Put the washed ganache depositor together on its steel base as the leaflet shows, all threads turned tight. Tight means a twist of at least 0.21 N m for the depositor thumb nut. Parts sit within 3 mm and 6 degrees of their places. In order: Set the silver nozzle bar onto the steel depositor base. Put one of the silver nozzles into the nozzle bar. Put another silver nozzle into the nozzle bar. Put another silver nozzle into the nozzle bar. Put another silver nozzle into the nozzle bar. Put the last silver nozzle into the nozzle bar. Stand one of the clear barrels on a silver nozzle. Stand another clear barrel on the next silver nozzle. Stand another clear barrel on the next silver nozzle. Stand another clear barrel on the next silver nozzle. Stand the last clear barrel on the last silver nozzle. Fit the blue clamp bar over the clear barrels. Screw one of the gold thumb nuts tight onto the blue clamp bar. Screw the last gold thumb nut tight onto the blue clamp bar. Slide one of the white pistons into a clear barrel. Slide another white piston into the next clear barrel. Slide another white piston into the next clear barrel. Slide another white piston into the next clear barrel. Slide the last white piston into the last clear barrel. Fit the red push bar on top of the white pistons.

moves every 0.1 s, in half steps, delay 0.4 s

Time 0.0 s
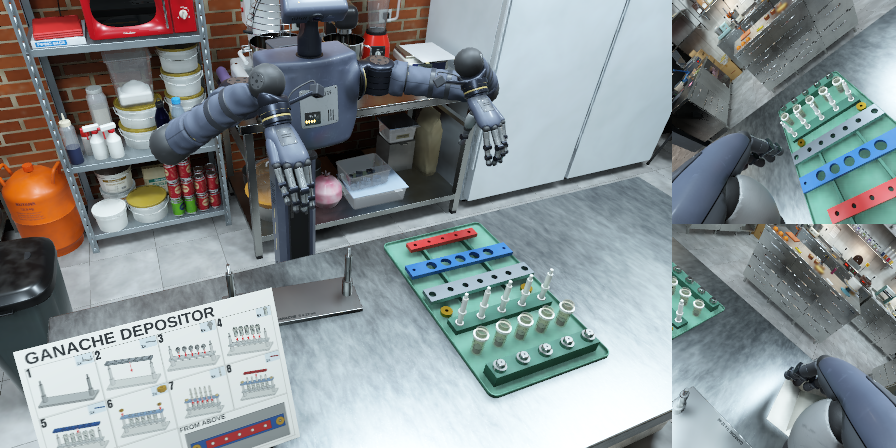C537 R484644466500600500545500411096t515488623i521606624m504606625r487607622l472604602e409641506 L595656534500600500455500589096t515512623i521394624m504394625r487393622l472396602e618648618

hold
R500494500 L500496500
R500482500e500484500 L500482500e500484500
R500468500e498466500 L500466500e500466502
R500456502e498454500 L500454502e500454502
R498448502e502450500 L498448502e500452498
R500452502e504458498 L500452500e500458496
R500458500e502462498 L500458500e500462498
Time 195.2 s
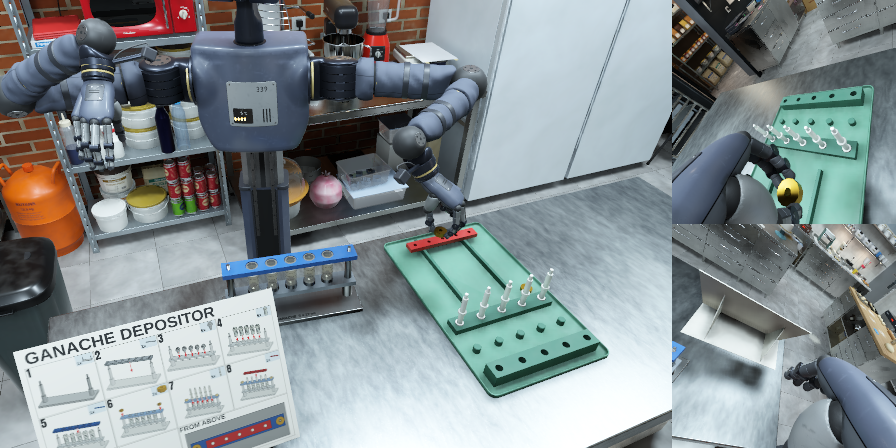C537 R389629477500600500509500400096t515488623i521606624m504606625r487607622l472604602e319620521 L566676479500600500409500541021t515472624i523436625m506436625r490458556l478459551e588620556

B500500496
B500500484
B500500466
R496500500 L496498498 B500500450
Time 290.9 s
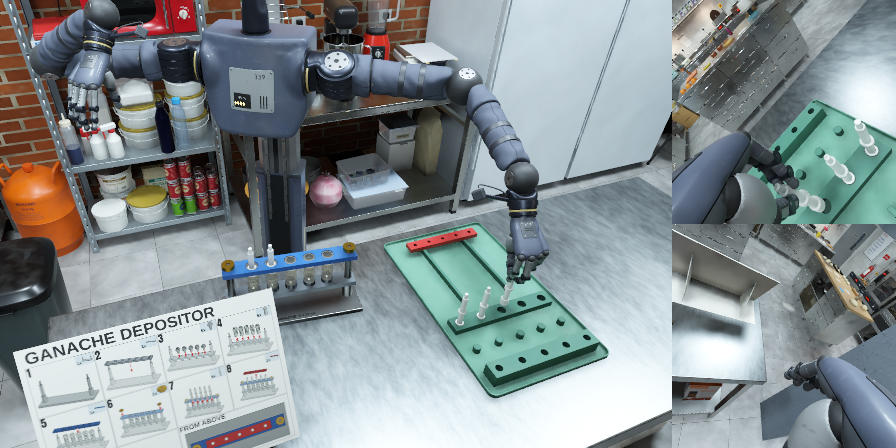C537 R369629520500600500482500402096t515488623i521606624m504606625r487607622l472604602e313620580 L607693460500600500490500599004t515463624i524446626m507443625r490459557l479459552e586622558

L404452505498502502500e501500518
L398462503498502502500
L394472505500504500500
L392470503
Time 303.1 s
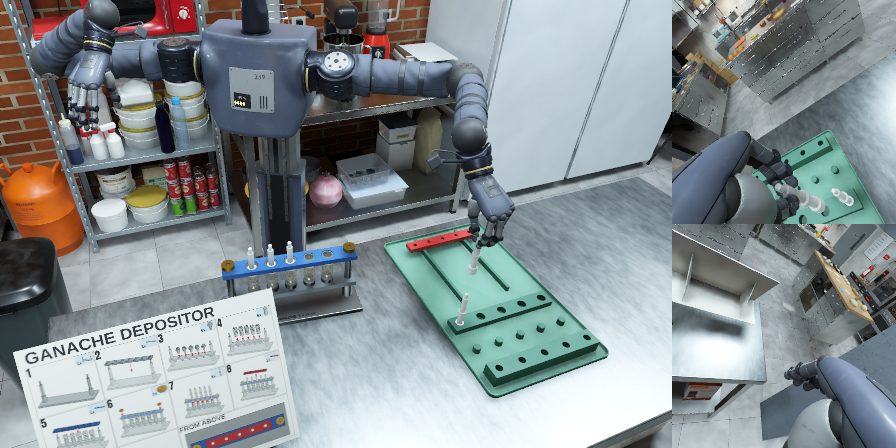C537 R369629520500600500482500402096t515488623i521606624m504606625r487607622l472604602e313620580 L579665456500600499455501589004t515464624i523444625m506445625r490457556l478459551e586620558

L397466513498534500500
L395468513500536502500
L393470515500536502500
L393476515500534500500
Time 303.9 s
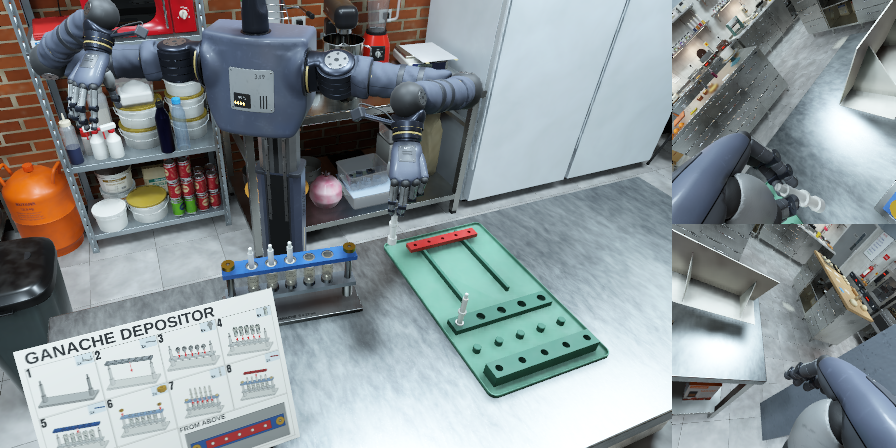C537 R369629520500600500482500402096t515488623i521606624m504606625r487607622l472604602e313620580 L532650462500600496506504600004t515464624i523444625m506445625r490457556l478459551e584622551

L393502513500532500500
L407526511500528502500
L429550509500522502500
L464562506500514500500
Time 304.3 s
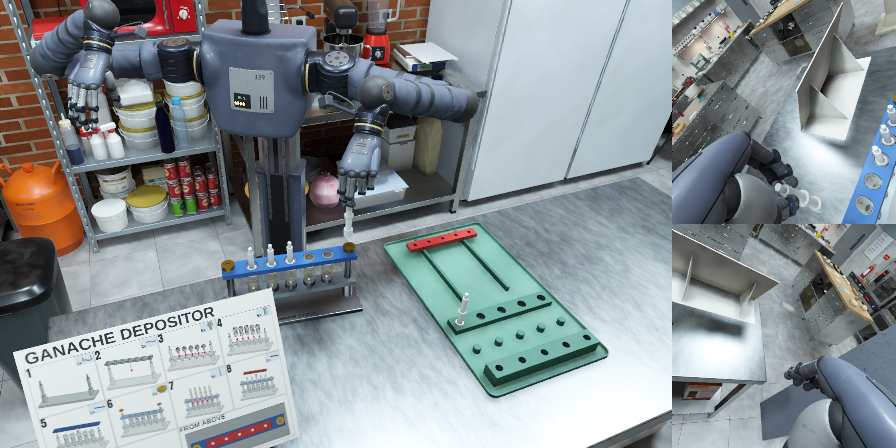C537 R369629520500600500482500402096t515488623i521606624m504606625r487607622l472604602e313620580 L508648465499600496533504594004t515464624i523444625m506445625r490457556l478459551e579626538

L490558504
L502536500500500502500
hold
hold
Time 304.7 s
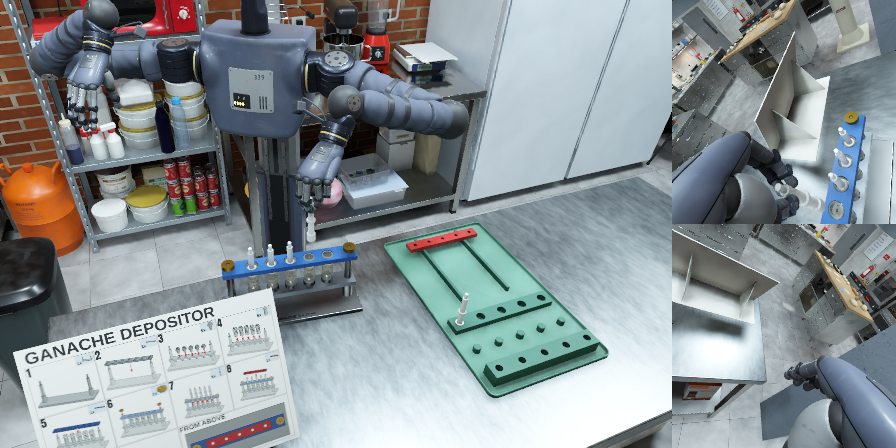C537 R368629520500600500482500402096t515488623i521606624m504606625r487607622l472604602e313620580 L490655467498600497550504586004t515464624i523444625m506445625r490457556l478459551e572631526

hold
hold
L500512500502500500500
L500526500504500500500
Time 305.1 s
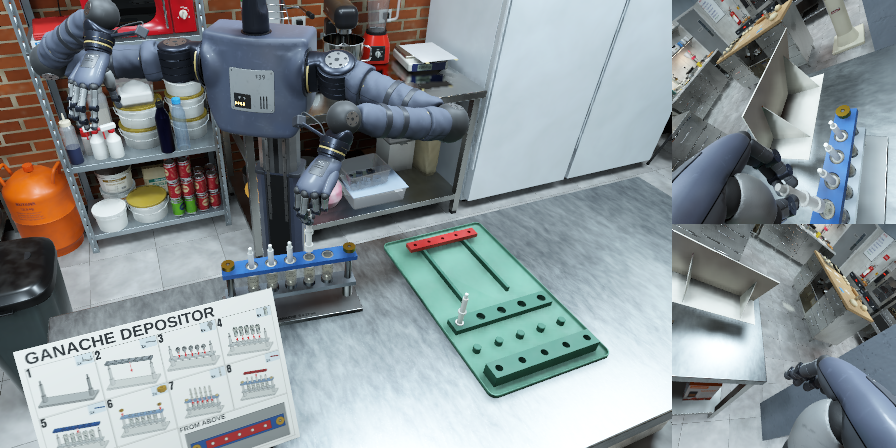C537 R369629520500600500482500402096t515488623i521606624m504606625r487607622l472604602e313620580 L490662467498600497551504586004t515464624i523444625m506445625r490457556l478459551e572634527

L500524500
L500514500
L500510500
L500510502
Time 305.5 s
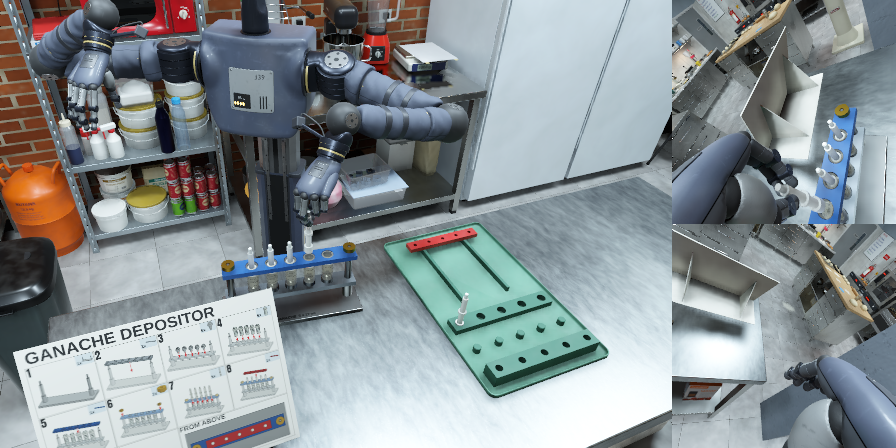C537 R369629520500600500482500402096t515488623i521606624m504606625r487607622l472604602e313620580 L490664467498600498551503586004t515464624i523444625m506445625r490457556l478459551e572634527

L500510502t500487495i499508497m500506497l500499500
L500508500
hold
hold
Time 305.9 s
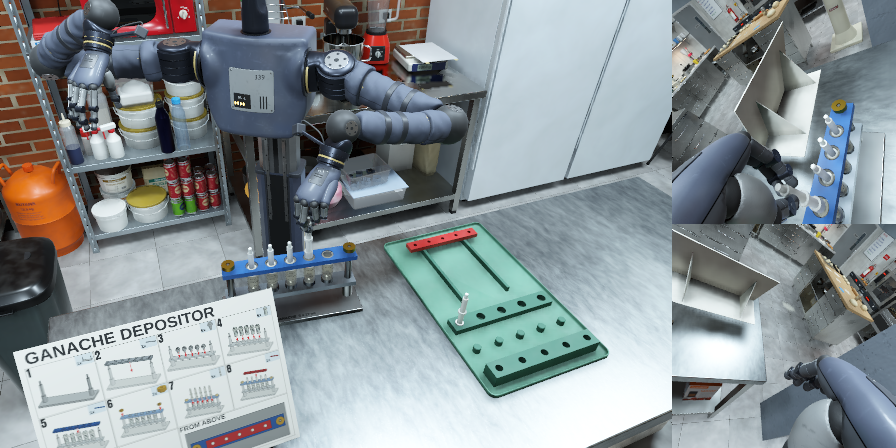C537 R369629520500600500482500402096t515488623i521606624m504606625r487607622l472604602e313620580 L490667467498600498551503586004t515464624i523444625m506445625r490457556l478459551e572635528

hold
hold
hold
hold
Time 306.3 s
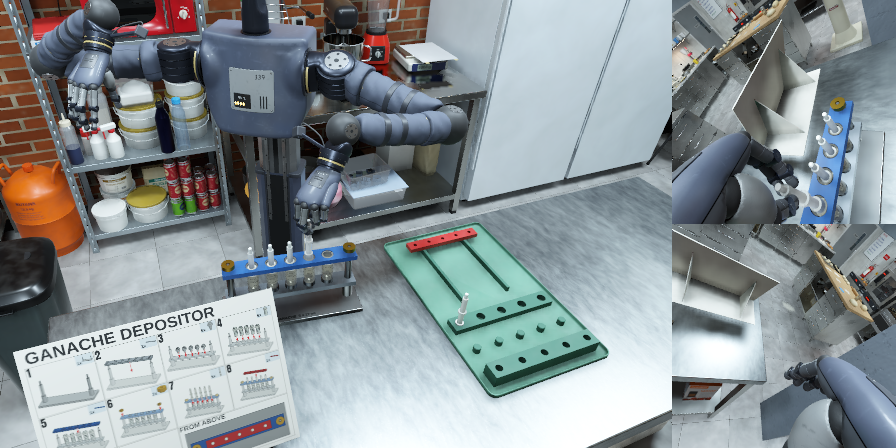C537 R369629520500600500482500402096t515488623i521606624m504606625r487607622l472604602e313620580 L490669467498600498551503586004t515464624i524445625m507445625r490457556l478458551e573635528

hold
L500510500
L500524500
L502536500
L502542500
L500540500
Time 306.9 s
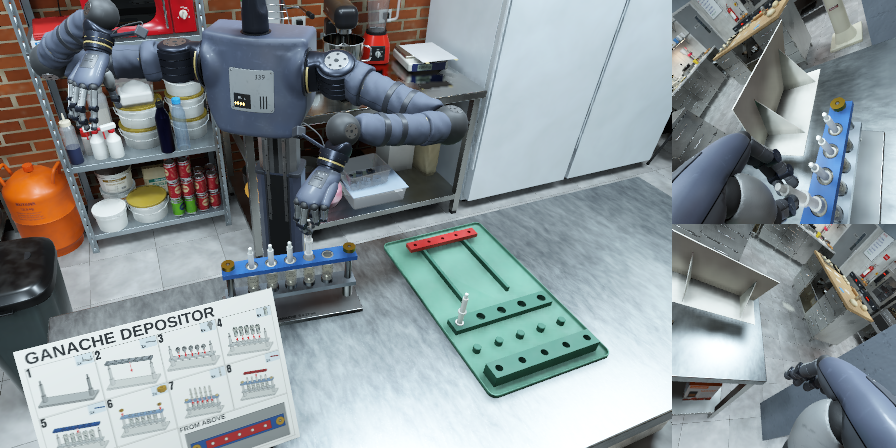C537 R369629520500600500482500402096t515488623i521606624m504606625r487607622l472604602e313620580 L490669467498600498551503586004t515464624i524445625m507445625r490457556l478458551e573635528

L500536500
L500526502
L500516502
hold
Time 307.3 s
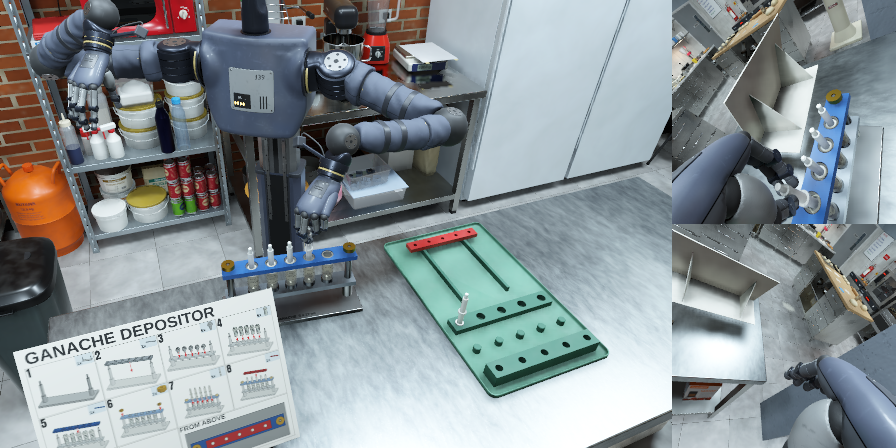C537 R369629520500600500482500402096t515488623i521606624m504606625r487607622l472604602e313620580 L490676467498600498551502586004t515464624i524445625m507445625r490457556l478458551e573637529

L500502500
Lt501487496m499507497
hold
Lt501490497i498506498m499505498
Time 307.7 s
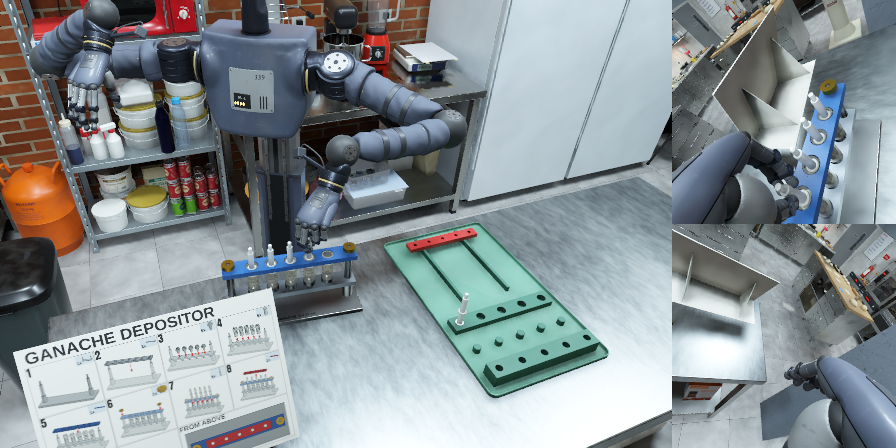C537 R369629520500600500482500402096t515488623i521606624m504606625r487607622l472604602e313620580 L490682467498600498551503586004t515464624i524445625m507444625r490457556l478458551e573639530

L500498500t500497499i499502499m500502499
L500496500t500501500i500499500m501499500
L500496500t500502500i500498500m501498500
L500496500t500503500i500497500m500497500
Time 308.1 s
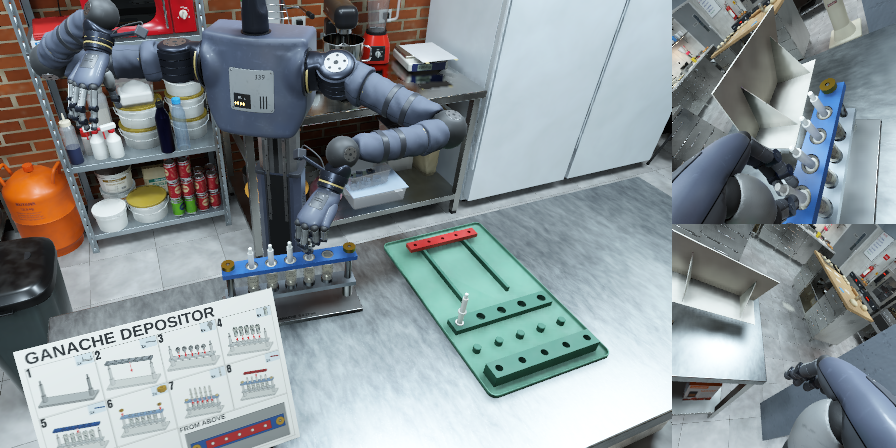C537 R369629520500600500482500402096t515488623i521606624m504606625r487607622l472604602e313620580 L490682467498600498551503586004t515463624i524445625m506445625r490457556l478458551e573639530

L500496500t500504500i500496500m500496500
L500490500t500508500i500491500m500490500r500500503l501502503
L500466500t500505500m500492500r500501504l500501503
L506444500500498498500r500502507l500501504
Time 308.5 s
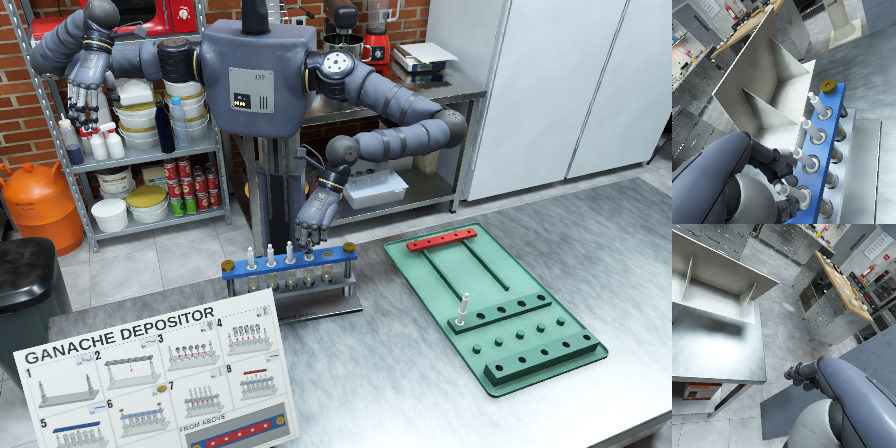C537 R369629520500600500482500402096t515488623i521606624m504606625r487607622l472604602e313620580 L490682467498600498551503586008t515466624i524443625m507443626r490457556l478458551e573639530

L532440494502490498500t500501500r500501504l500501502
L563448487502482500500r500499503l501502504
L589468482500476500500r500500502l501501504
L603490479500472498500r500500502l501501503
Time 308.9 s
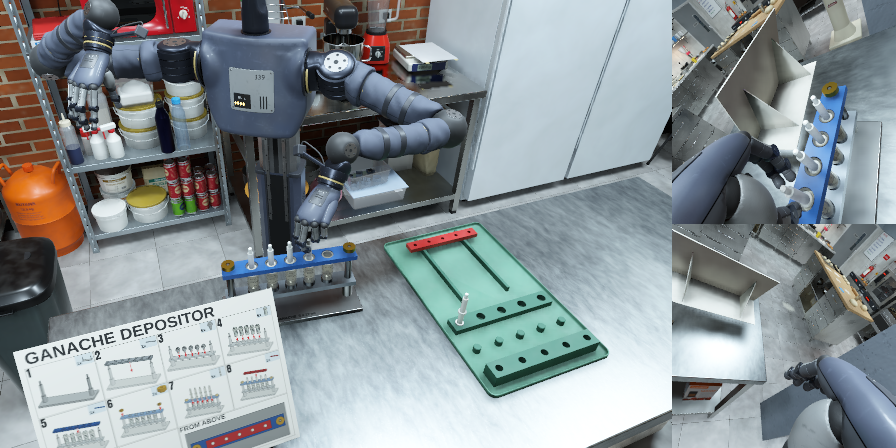C537 R369629520500600500482500402096t515488623i521606624m504606625r487607622l472604602e313620580 L490678467498600498551503586023t515472624i524435625m507434625r490458559l478459553e573638529

L607504479500470498500l500500502
L607506477500470500500r500501501l500500501
L605510477500470500500r500501501
L603516477500470498500
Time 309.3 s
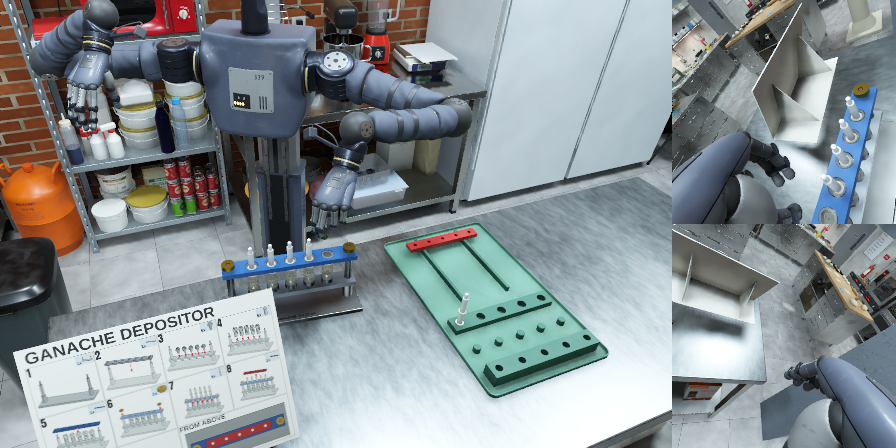C537 R369629520500600500482500402096t515488623i521606624m504606625r487607622l472604602e313620580 L502667465499600498540502592025t515473624i524433625m507433625r490458564l479461558e577632535

L603522479502468498500
L603526479500468500500
L603532477500470500500
L601532479500470498500
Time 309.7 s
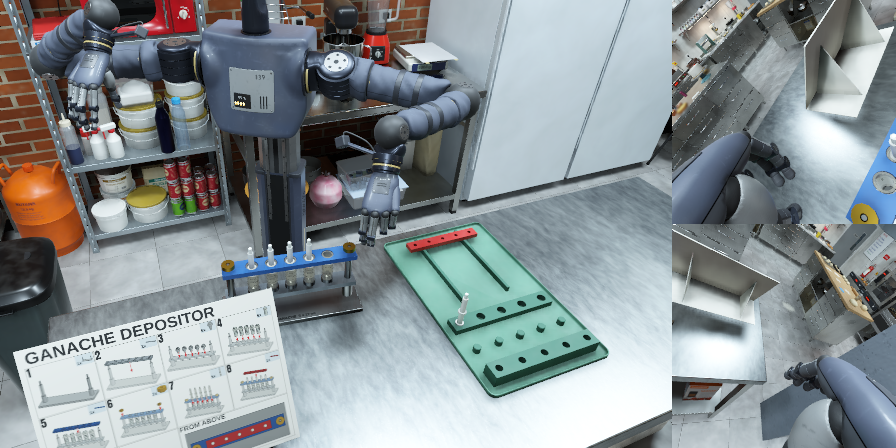C537 R369629520500600500482500402096t515488623i521606624m504606625r487607622l472604602e313620580 L526669460499600499518502598025t515473624i524433625m507433625r490459565l478461560e583627546

L599534479500470498500
L601534479500470500500
L597534479500470500500
L589536482500472498500
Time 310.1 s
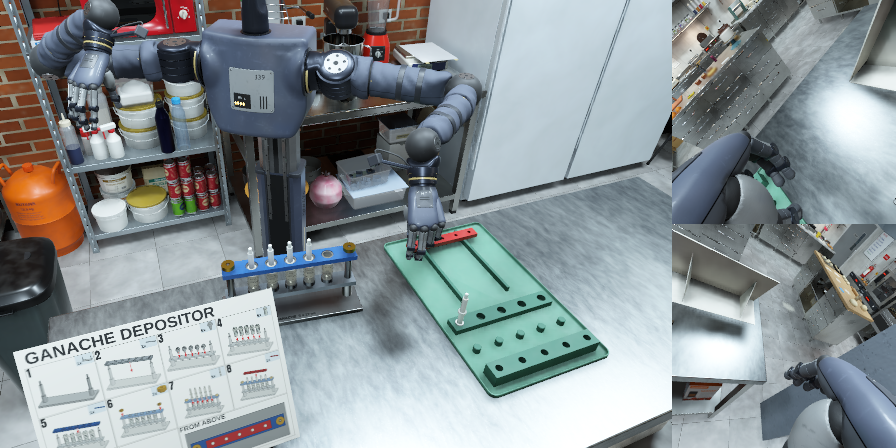C537 R369629520500600500482500402096t515488623i521606624m504606625r487607622l472604602e313620580 L549674455500600499495501600025t515473624i524433625m507433625r490460566l478461560e584624552

L559546489500482498500
L524550493
L506532498
hold
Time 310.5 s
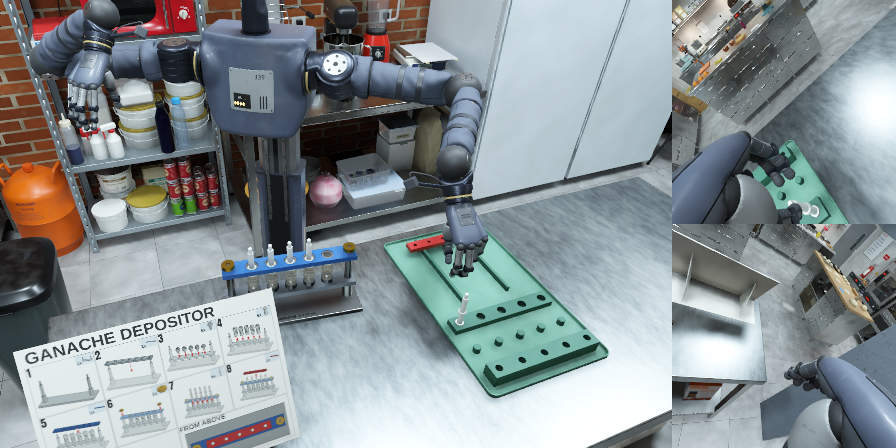C537 R369629520500600500482500402096t515488623i521606624m504606625r487607622l472604602e312620580 L571682450499600500472500596025t515473624i524433625m507433625r490460566l478461560e584624552

L498500502
hold
L500504500
L500524500
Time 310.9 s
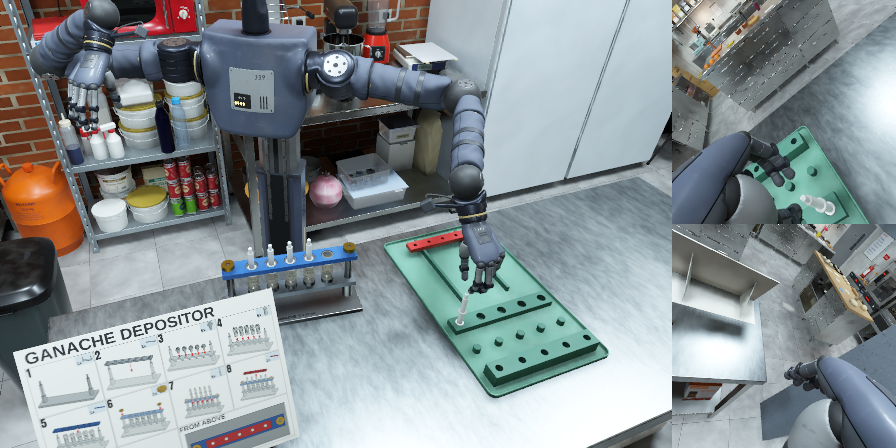C537 R369629520500600500482500402096t515488623i521606624m504606625r487607622l472604602e313620580 L579691449500600500464500593025t515473624i524433625m507433625r490460566l478461560e584627550

L498544502
L498550502
L500548502t500498500i500502500m500502500
L500536502t500496499m500503499e498502492
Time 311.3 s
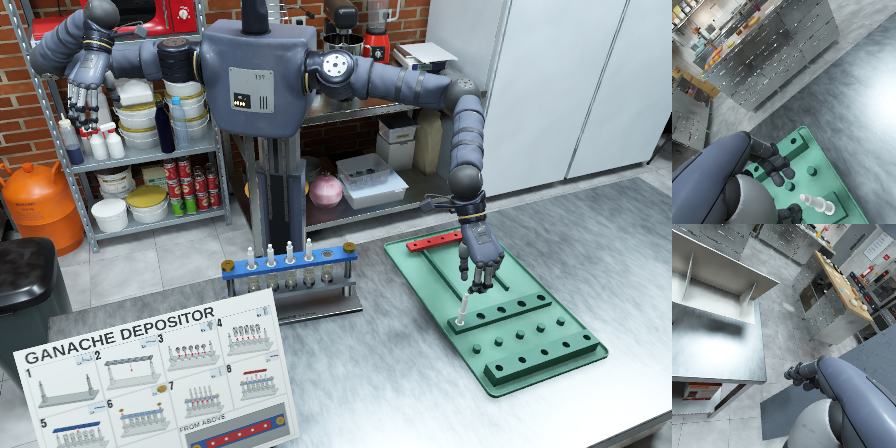C537 R369629520500600500482500402096t515488623i521606624m504606625r487607622l472604602e313620580 L579691449500600500464500593025t515473624i524433625m507433625r490460566l478461560e584627550

L500522500t500498500m500502500
L500508498t500497499i499502499m500502499
Lt500501501i499500500m500500501
Lt500498500i500502500m500502500
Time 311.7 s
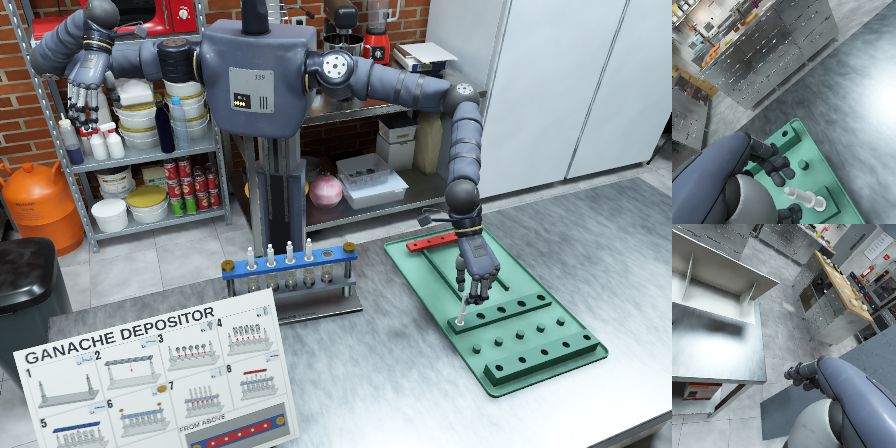C537 R369629520500600500482500402096t515488623i521606624m504606625r487607622l472604602e313620580 L579701449500600500464500593024t515473624i524434625m507433625r490460566l478461560e583630548

Lt500500501m500503501
Lt500496500i500504500m500505500
Li500504500m500505500
Lt500496500i500504500m500506499
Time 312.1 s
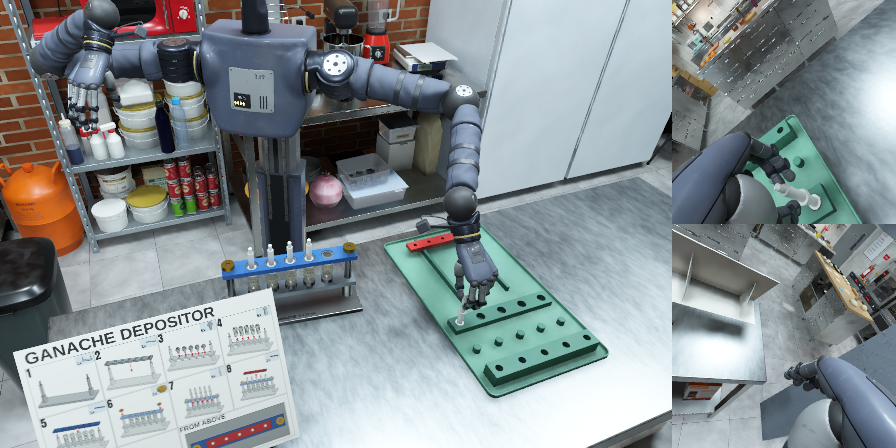C537 R369629520500600500482500402096t515488623i521606624m504606625r487607622l472604602e313620580 L579705449500600500464500593020t515470624i523436625m507436625r490460566l478461560e583630547

Lt500496500i500504500m500506500
Lt500496500i500504500m500505500
Lt500501500i500504500m500500499
Li500505500m500499499
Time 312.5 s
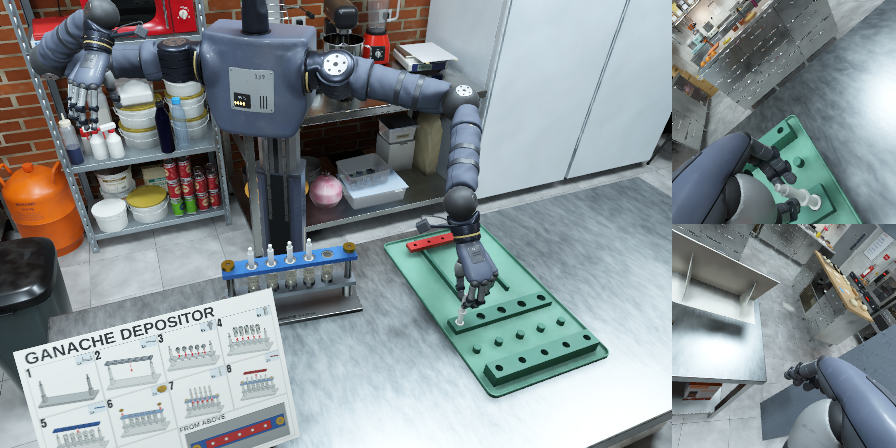C537 R369629520500600500482500402096t515488623i521606624m504606625r487607622l472604602e313620580 L579705449500600500464500593011t515467624i524440625m507441626r490460566l478461560e583630547

Lt500493498i500501499m499504498
Lt501487496i499502498m499507498r500500497l501500498
Lt501490498i499500499m500505499
Li499503499r500500497l501500497
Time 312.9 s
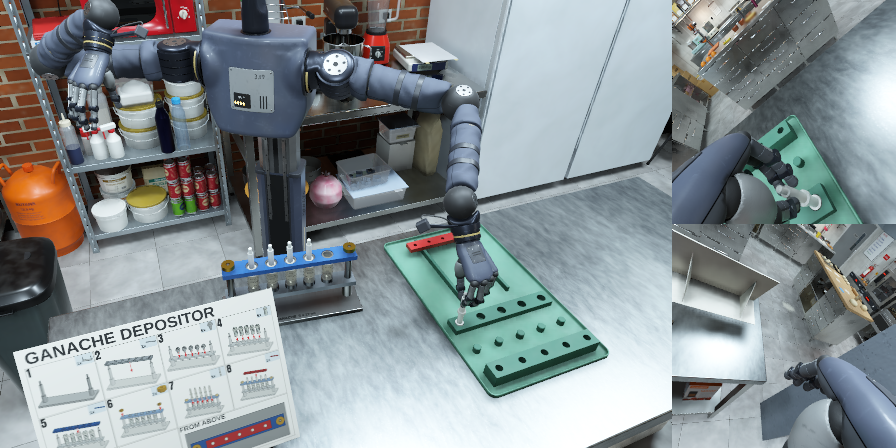C537 R369629520500600500482500402096t515488623i521606624m504606625r487607622l472604602e313620580 L579705449500600500464500593008t515467625i524444626m507444625r490460566l478461560e583630547

Lt500491498i499505499m500505498r500500497l501500497
Lt500490497m499506497
Li499505498r500500497l500500498
L500494500l500500498
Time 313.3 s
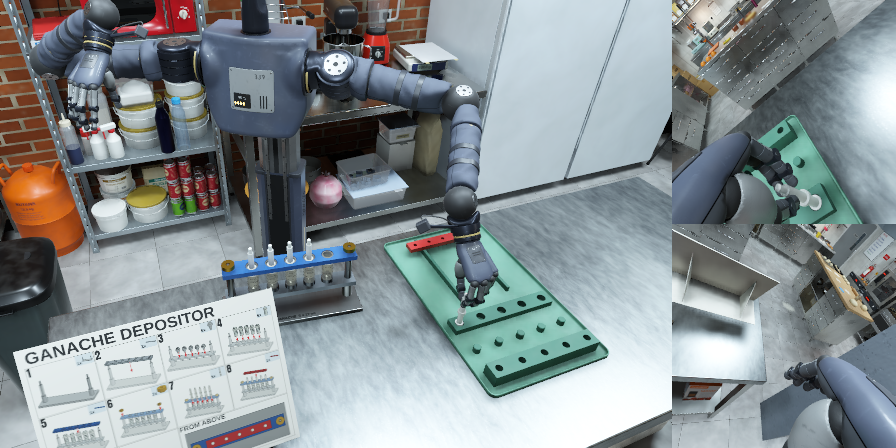C537 R369629520500600500482500402096t515488623i521606624m504606625r487607622l472604602e313620580 L579705449500600500464500593005t516464624i524443625m506445626r490460563l479461558e583630547

L500470500r500499497l500499498
L500440502
L494414504
L484400505500504500500r500499498l500499498
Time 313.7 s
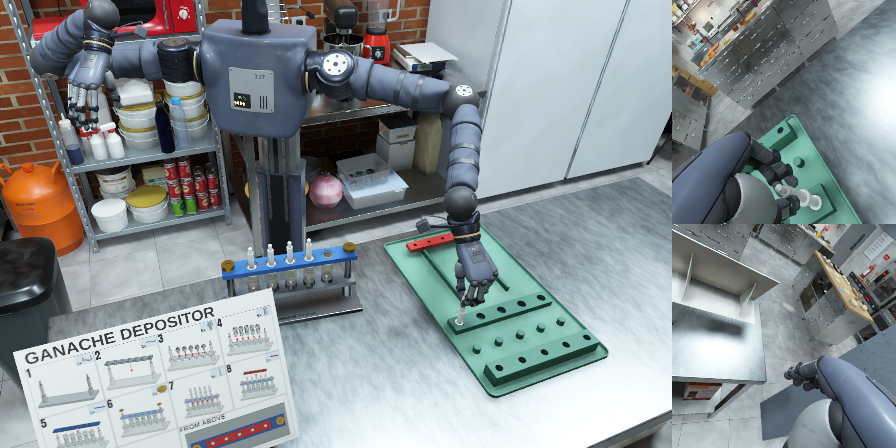C537 R369629520500600500482500402096t515488623i521606624m504606625r487607622l472604602e313620580 L579705449500600500464500593004t516464625i524444625m506446625r490460560l479461555e583630547

L461404510500514500500
L441416515500522500500t500489496m500506497
L425430518498526502500t500488496i499506498m500507497r499498499l500499499
L417438522498530502500t500486495m500508497
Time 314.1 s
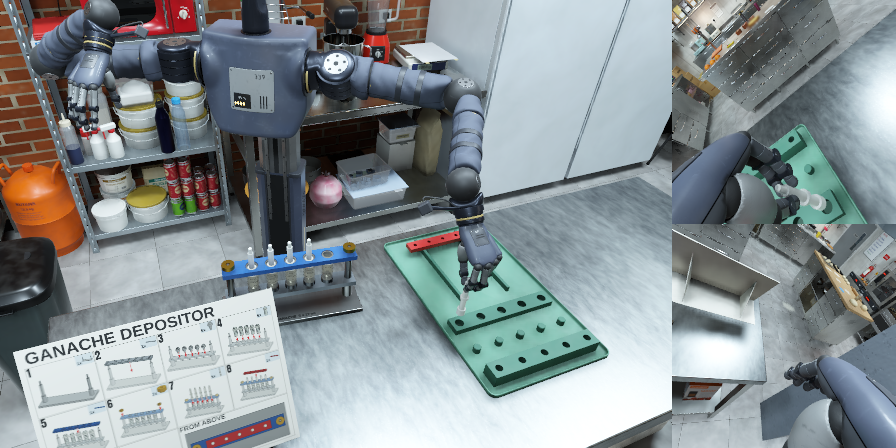C537 R369629520500600500482500402096t515488623i521606624m504606625r487607622l472604602e313620580 L578690449500600500465501594004t516464624i524444625m506446625r490459558l479460553e584626550

L411440524500532500500
L411440526500530500500
L411442524498530502500m499508496
L413444524498532502500
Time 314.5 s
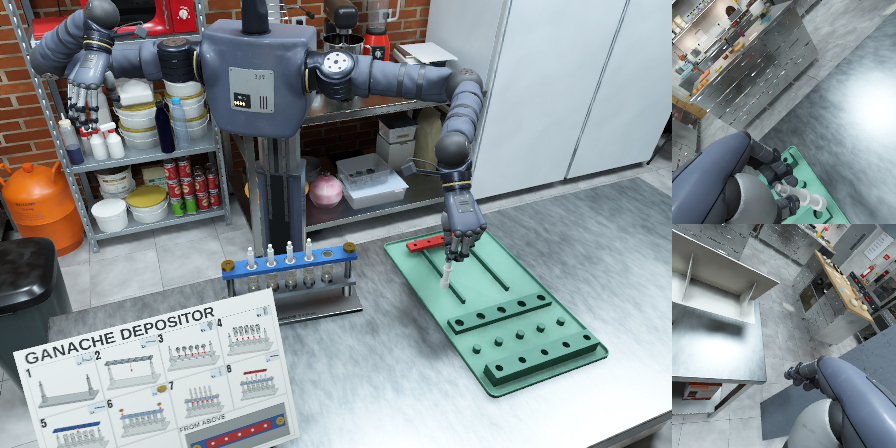C537 R369629520500600500482500402096t515488623i521606624m504606625r487607622l472604602e313620580 L564672453500600498481502598004t516464624i524444625m506446625r490457556l478459551e585622554

L411446524500532500500
L407450525500532500500
L403460525500532502500
L401472525500532502500
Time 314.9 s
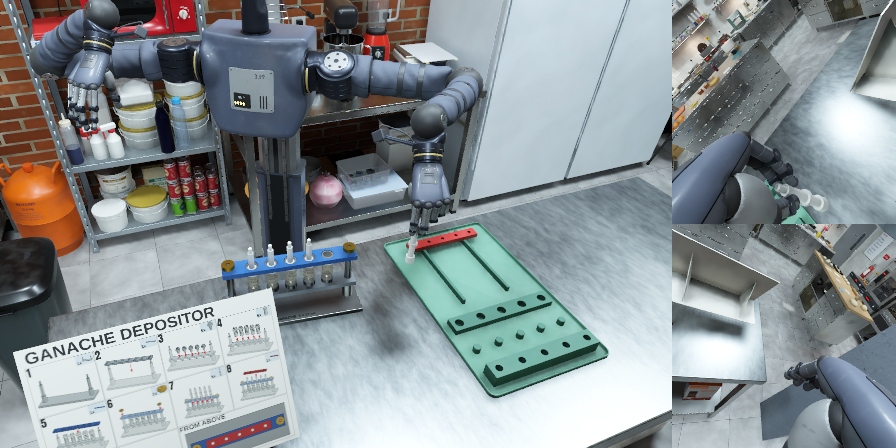C537 R369629520500600500482500402096t515488623i521606624m504606625r487607622l472604602e312620580 L544659458500600497505503600004t516463624i524444625m506446626r490457556l478458551e585621554

L397484527500532500500t499490497m500505497
L399498527500530500500t498492497i498505498e480512449
L415526522500526502500m500504498e484514465
L435550517500520502500t499490497i499506498m500505498e487518477
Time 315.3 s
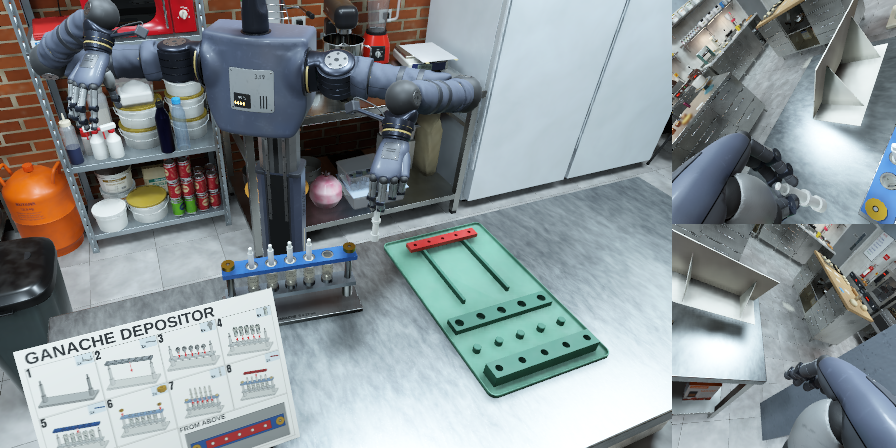C537 R369629520500600500482500402096t515488623i521606624m504606625r487607622l472604602e313620580 L524649464499600496529504596003t516463624i524443625m506447625r490457556l478458551e583624548

L465562510t499489496i499506498
L490558504500504500500
L500536502t499489496m500506497
Lt499491497i499505498m500505497
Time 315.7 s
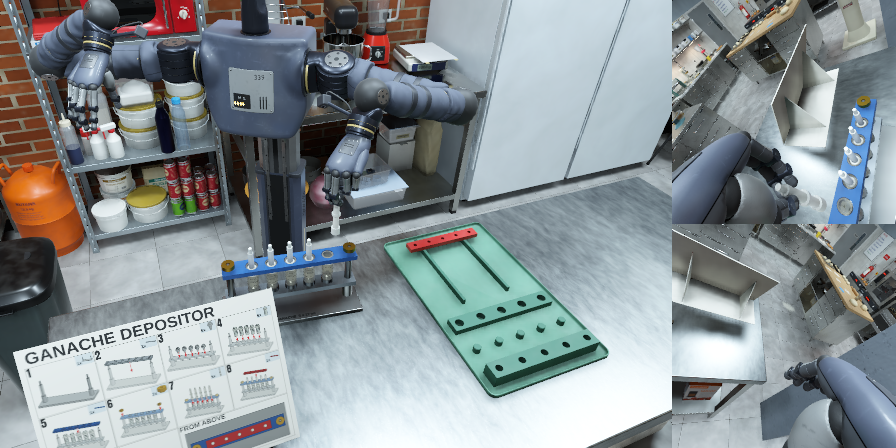C537 R369629520500600500482500402096t515488623i521606624m504606625r487607622l472604602e313620580 L503652469498600496548504587004t515464624i523444625m506447625r490457556l478458551e579627538

hold
hold
L500514500498500500500
L502526500496500498500
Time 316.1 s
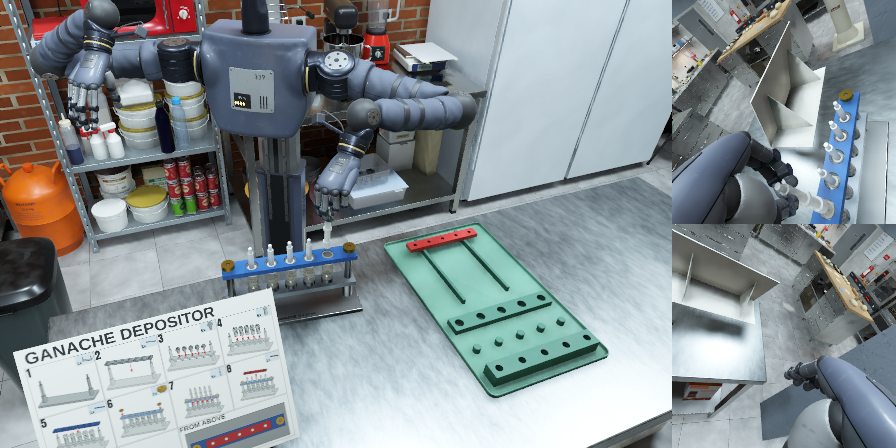C537 R369629520500600500482500402096t515488623i521606624m504606625r487607622l472604602e313620580 L500662470498600497551504586003t515463624i524444625m506447625r490457556l478458551e579630537

L502522502
L500514502
L498512500
L498510500
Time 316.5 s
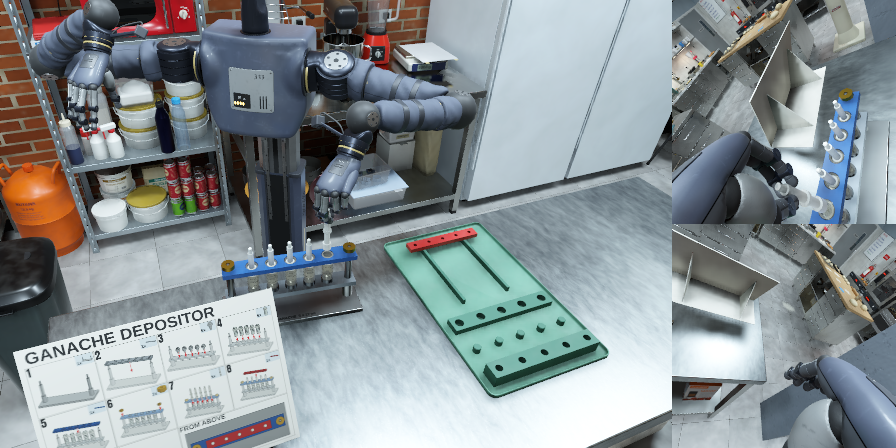C537 R369629520500600500482500402096t515488623i521606624m504606625r487607622l472604602e313620580 L500664470499600496551504586003t515464624i524444625m506447625r490457556l478458551e579630538

L500508500
L500506500
L500504500
hold
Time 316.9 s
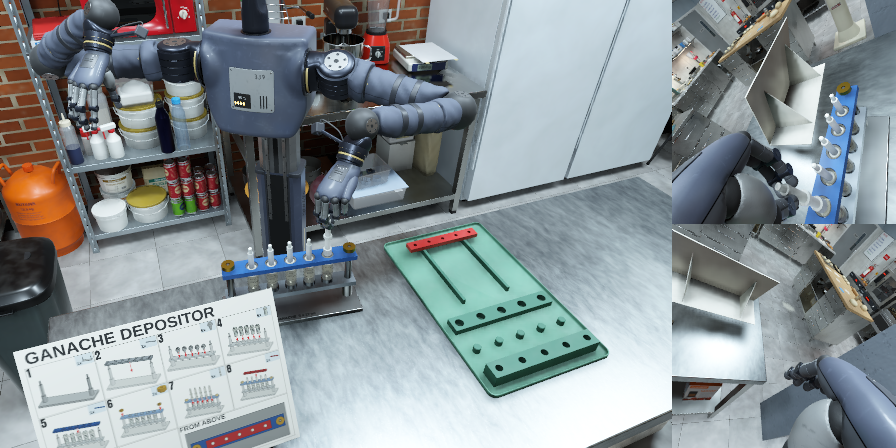C537 R369629520500600500482500402096t515488623i521606624m504606625r487607622l472604602e313620580 L500667470499600495551505586003t515464624i524444625m506447625r490457556l478458551e579631539

hold
hold
L500510500
L500524502
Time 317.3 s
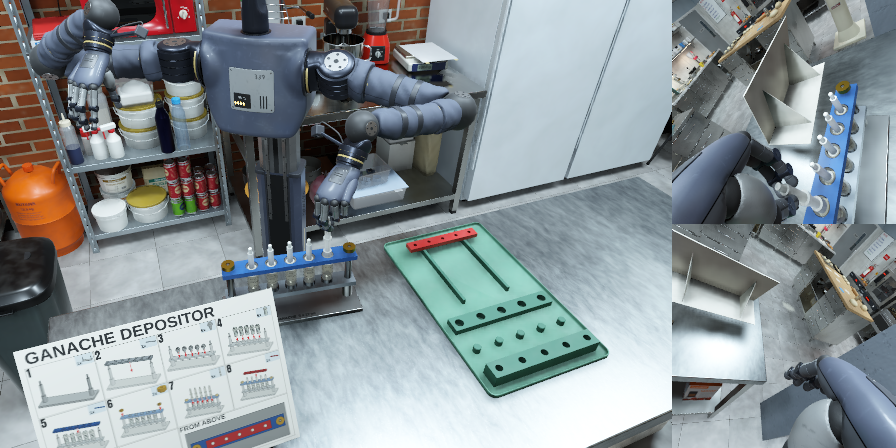C537 R369629520500600500482500402096t515488623i521606624m504606625r487607622l472604602e313620580 L500669470499600495551505586003t515464624i524444625m506447625r490457556l478458551e579631539

L502536502
L500540500
L500540500
L500534500
L500524500
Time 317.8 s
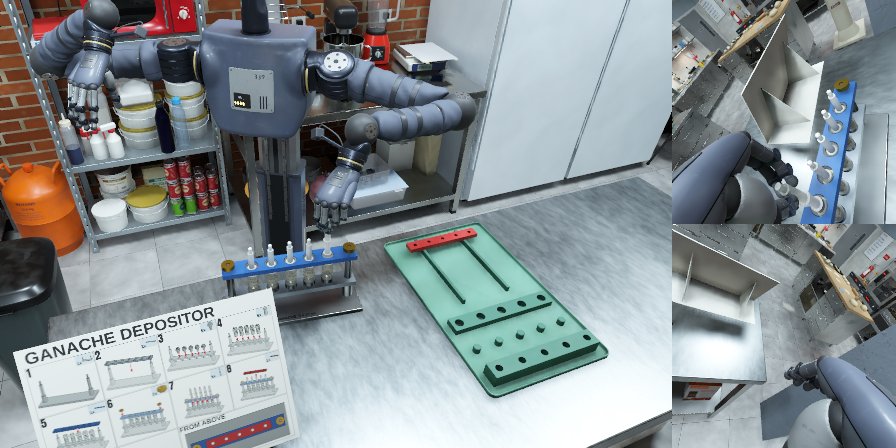C537 R369629520500600500482500402096t515488623i521606624m504606625r487607622l472604602e313620580 L500671470499600495551505586003t515464624i524444625m506447625r490457556l478458551e579631539

L500516500
L500508500
hold
hold
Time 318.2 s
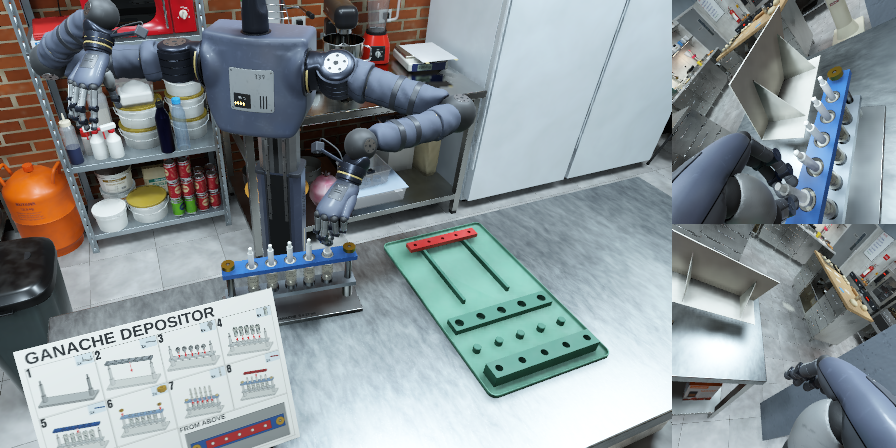C537 R369629520500600500482500402096t515488623i521606624m504606625r487607622l472604602e313620580 L500680470499600495551505586003t515464624i524444625m506447625r490457556l478458551e579633540

hold
L500498500t500496499i499503499m500503499
L500496500t500501500i500501500m500501500
Lt500501500i500498500m500498500
L500496500t500502500i500497500m500497500
L500496500t500503500i500496500m500496500
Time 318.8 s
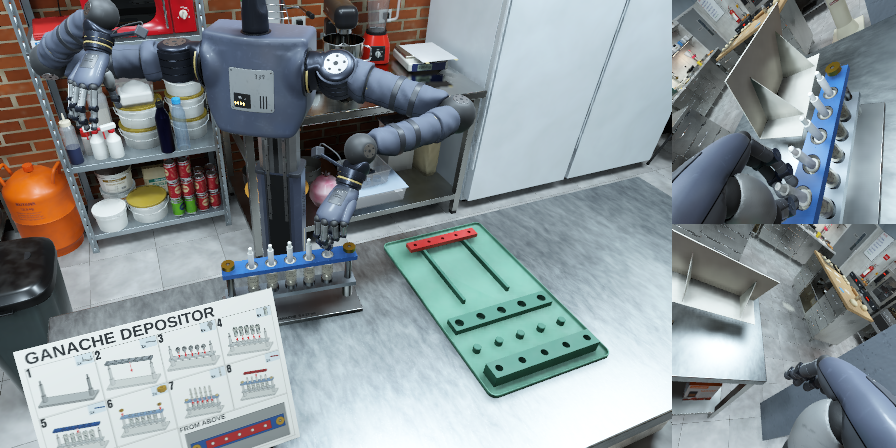C537 R369629520500600500482500402096t515488623i521606624m504606625r487607622l472604602e313620580 L500682470499600495551505586003t515464624i524444625m506447625r490457556l478458551e579634540

L500492500t500508500i500492500m500489500r500501502l500501501
L500470500t500506500m500490500r501504504l501502505
L500448500r500501505l500501504
L500442502r500501503l501502504
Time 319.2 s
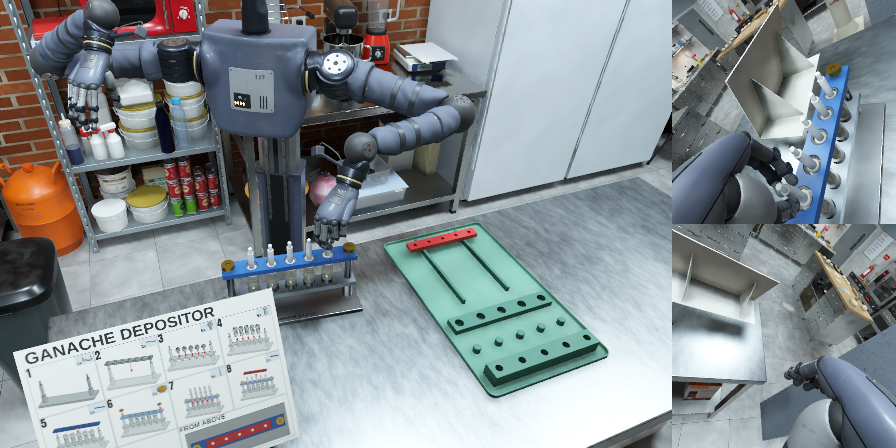C537 R369629520500600500482500402096t515488623i521606624m504606625r487607622l472604602e313620580 L500681470499600495551505586008t515466624i524442625m506445625r490457556l478458551e579634540

L500444502r500499504l501501504
L500466500i499500500r500499504l501501504
Lr500499503
L500500500r500500502
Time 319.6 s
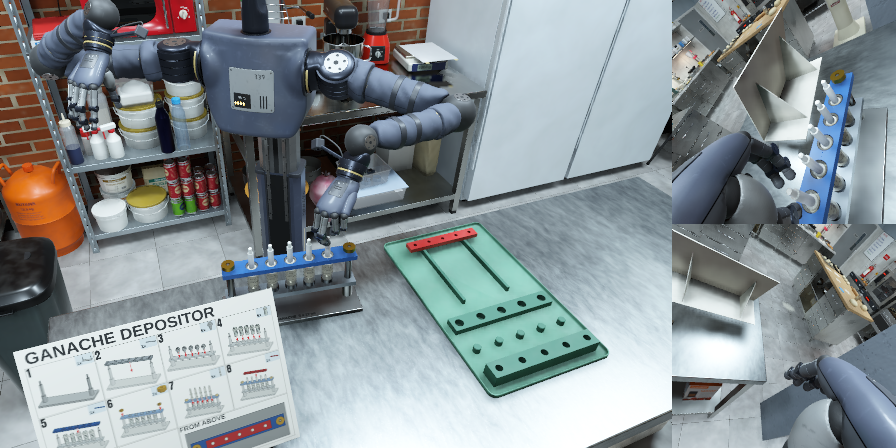C537 R369629520500600500482500402096t515488623i521606624m504606625r487607622l472604602e313620580 L500675470499600495551505586023t515472624i524434625m506434625r490460559l478460554e579632539

L500500500l500500501
Lr500501501 B499500500
Lr500501501 B490500500
B476500500
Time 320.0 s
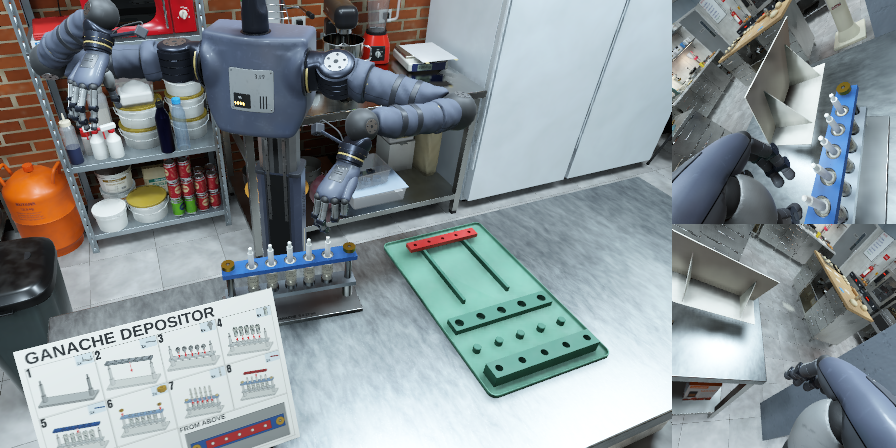C537 R369629520500600500482500402096t515488623i521606624m504606625r487607622l472604602e313620580 L500667470499600495551505586024t515473624i524434625m506434625r490458564l479461559e579631539

B462500500
B455500500
B456500501
B465500501
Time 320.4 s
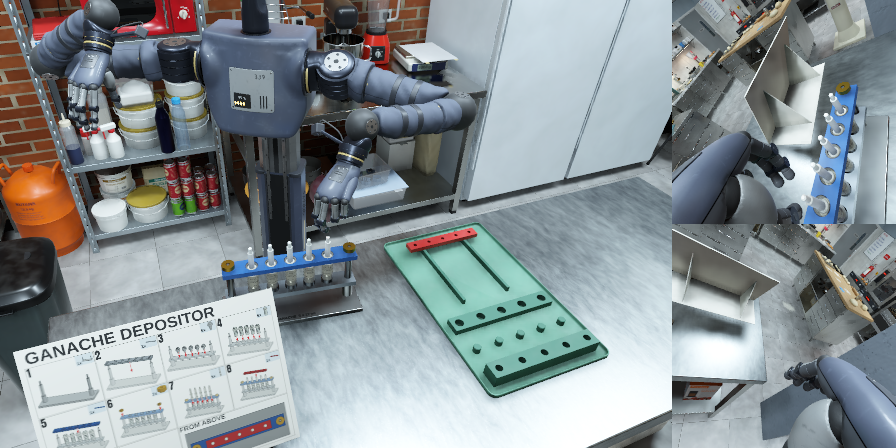C537 R369629520500600500482500402096t515488623i521606624m504606625r487607622l472604602e313620582 L500668471499600495551504586024t515473624i523434625m506434625r490459566l479461560e580631540

B481500500
B495500505
B501500520
L500504492 B501500538
